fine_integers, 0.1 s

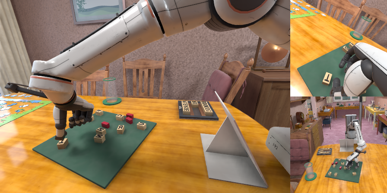R 884 -25 65, 25 6 -97, 24 -97 0, 22, tips 24 36 155, 24 96 157, 9 62 105, -14 57 94, -31 55 84. Base. Camera 471 361 376, 23 -91 -35, -97 -23 -4
88441,-2537,6476,-30620,-3664,-4014,2178,2380,3618,15500,2376,9643,15672,923,6209,10527,-1423,5705,9379,-3060,5533,8431,0,0,0

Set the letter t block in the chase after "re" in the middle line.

90656,-934,4854,-30307,-4698,-4208,2163,2369,3627,15498,2359,9635,15664,923,6215,10544,-1454,5714,9338,-3022,5548,8433,-18,-2,0
